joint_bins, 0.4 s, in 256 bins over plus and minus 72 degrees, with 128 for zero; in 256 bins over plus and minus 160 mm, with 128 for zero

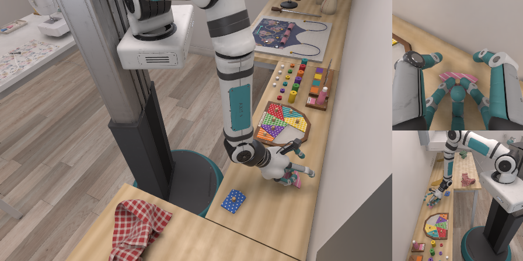R joints 51 65 107 -69 -44 154, 516 -297 26, 72 15 -67, -42 -69 -60, 46, tips 0 -59 146, 57 -18 147, 7 10 147, 13 -17 93, -12 -4 147. Torso joints 861. Base. Camera 298 -751 714, -12 67 -73, 99 10 -8

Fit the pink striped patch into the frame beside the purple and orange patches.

126 121 136 135 128 127 50 128 128 128 128 128 128 128 128 128 128 128 128 128 128 128 128 128 128 128
